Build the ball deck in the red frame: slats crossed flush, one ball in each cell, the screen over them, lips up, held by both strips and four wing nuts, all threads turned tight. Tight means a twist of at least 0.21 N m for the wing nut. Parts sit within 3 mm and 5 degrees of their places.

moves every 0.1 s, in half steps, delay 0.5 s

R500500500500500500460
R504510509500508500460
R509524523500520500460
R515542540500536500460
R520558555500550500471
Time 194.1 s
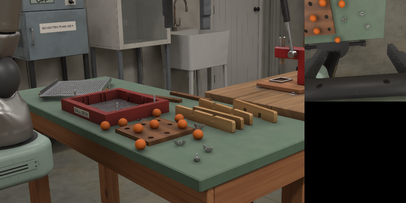C514 R518518492500600500561500421105e429451500

R524568566500558500500
R525570568500562500500
R523570569500562500500
R524570566500562498500
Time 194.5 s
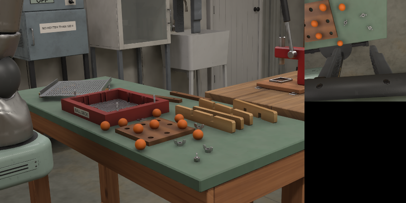C514 R521525498500600500543500410020e431452501

R525570568500562498500
R523570569502562500500
R524570566502562500500
R524570566500560500500
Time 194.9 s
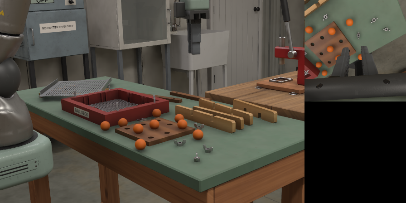C514 R526538511499600500504500400020e439455504

R525568568500560498500
R524566566500560498500
R520556555500550500500
R515542540502536500500
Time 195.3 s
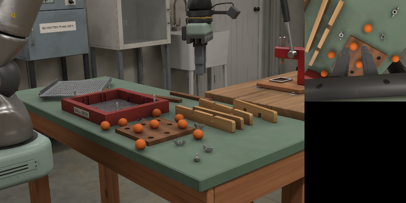C514 R531554526500600500458500409020e449460511

R507524523502522498500
hold
R500502502500502500500
hold
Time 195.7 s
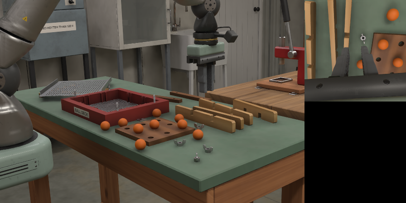C514 R536569541499600499422499437020e459467521

hold
R500512500
R500532500
R500556500
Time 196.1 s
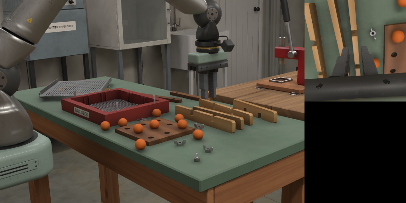C514 R537571543500600500418500443020e460469523

R500574500
R500570500
R500552500
R500530500
R500514500
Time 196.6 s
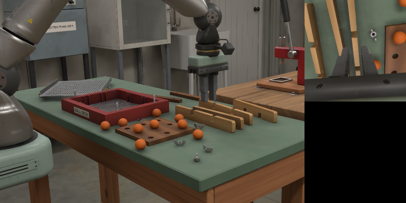C514 R537578543500600500418500443020e463471524

R500504500
hold
R500502500500500500480
hold
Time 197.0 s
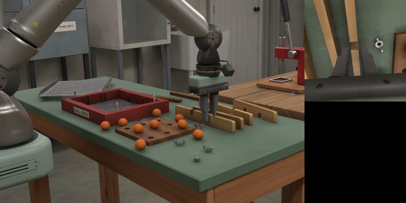C514 R537590543500600500418500443020e468476526

hold
hold
hold
hold
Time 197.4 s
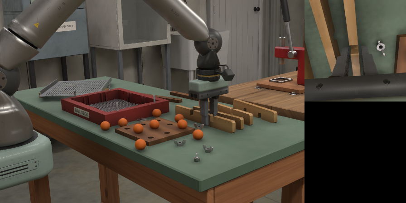C514 R537591543500600500418500443020e468476526

R498476500
R495450503e477476488
R478426511e461462488
R459420521
R438430536
R422452545
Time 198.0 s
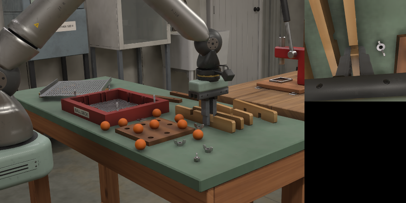C514 R537590543500600500418500443012e467476526

R410474550500498500500
R406486550
R404494551500498502500
R405498553
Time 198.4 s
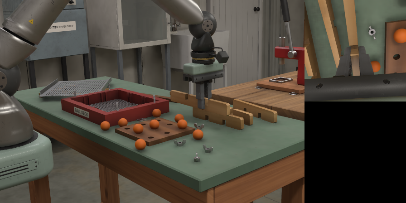C514 R531575546500600500418500443012e456466524

R407500552
R406500550500498500500
R406500550
R405500553500498502500
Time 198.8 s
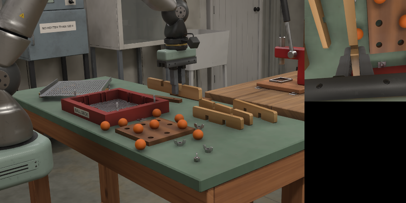C514 R511569557501600500418501442012e442458526

R405500553
R406502550
R412518547500498500500
R423534543
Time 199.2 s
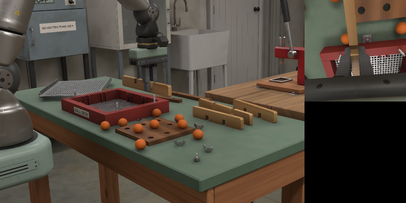C514 R490569569501600500419500441012e431455526

R450544527
R480542512
R497528503
hold
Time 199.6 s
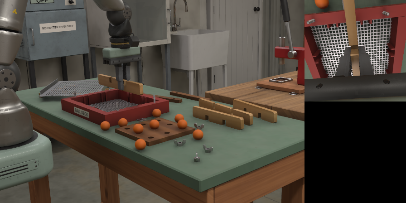C514 R470570580500600500420500440012e424453528

hold
hold
hold
R500500498
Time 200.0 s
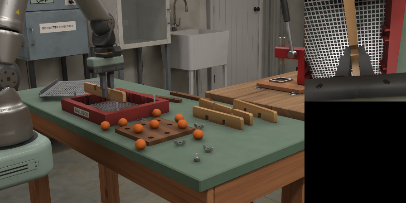C514 R461579585500600500420500440012e425455533

R500504498500498500500
R498508498
R498510500
R500510500
R502510500
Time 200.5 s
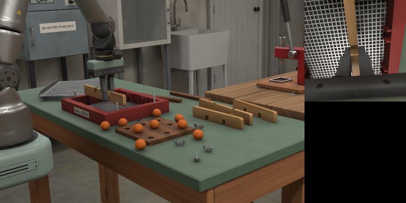C514 R461579585500600500420500440012e425455533

R500510500
R500512500
R500512500
R500510500
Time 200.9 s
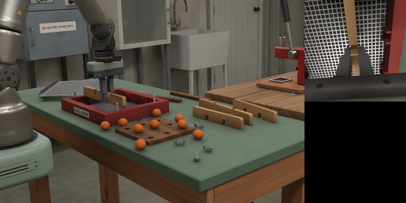C514 R460581585500600500421500439012e426456534

R500510500
R500512500
R500512500
R500510500
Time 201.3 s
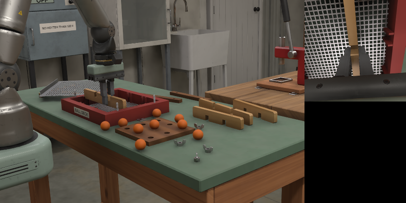C514 R461584585500600500420500439012e427456536

R500510500
R500510500
R498512500
R498512500
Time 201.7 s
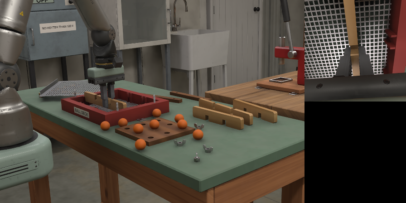C514 R461586585500600500421500439012e428457538

R500508500
hold
hold
R500500500
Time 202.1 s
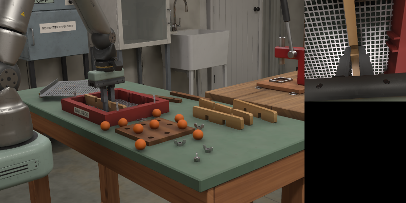C514 R461588585500600500421500439012e430458539

hold
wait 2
R500500500500500500519
hold
hold
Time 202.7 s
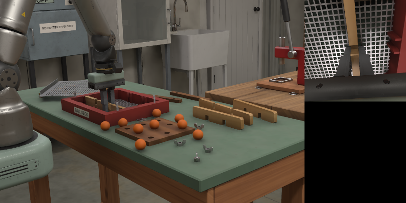C514 R460589585500600500420500439012e430459540

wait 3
R500476500
R502450500
R511424496
R525416495500502500500
R559436488500504500500
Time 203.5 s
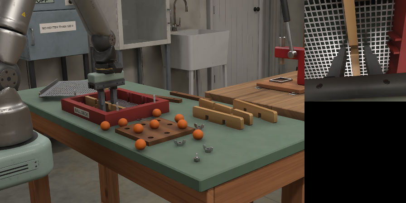C514 R460589585500600500420500439031e430459540

R590470481
R608492477498504500500
R610500477500506500500
R608502477500506500500
